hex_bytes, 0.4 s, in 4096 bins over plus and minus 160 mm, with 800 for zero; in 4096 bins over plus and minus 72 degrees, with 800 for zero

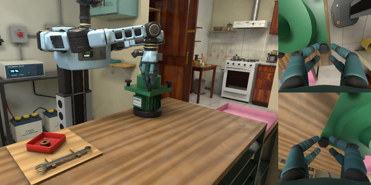R 54 172 892, 1 100 0, 31 0 95, 24, tips 19 -21 131, 19 19 131, -19 20 131, -19 -20 131. L 55 174 1102, 1 100 0, -61 0 79, 24, tips 19 21 131, 19 -19 131, -19 -20 131, -19 20 131. Base. Camera 1253, 1 25 97, 100 -3 0

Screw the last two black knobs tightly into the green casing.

7EA7F781080A7FA24BCAC8008008008008008008008008008008008008097F08087FA80324FCD57FE7F17FC80080080080080D7FD8007F37FB800800800
